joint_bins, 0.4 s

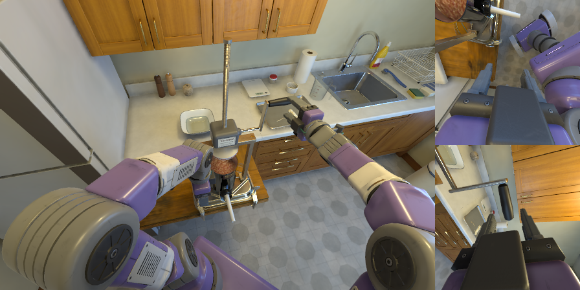R joints -40 30 -25 99 -63 -31 -44, 591 99 537, 67 73 -17, 12 12 99, 55. L joints 54 -21 43 141 -7 50 -53, 244 235 346, 0 -1 -100, -71 -71 1, 64. Torso joints 398. Camera 34 40 966, 53 33 -78, 53 -85 0

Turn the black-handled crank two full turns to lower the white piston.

130 147 132 105 131 133 134 141 128 128 128 128 128 128 128 174 128
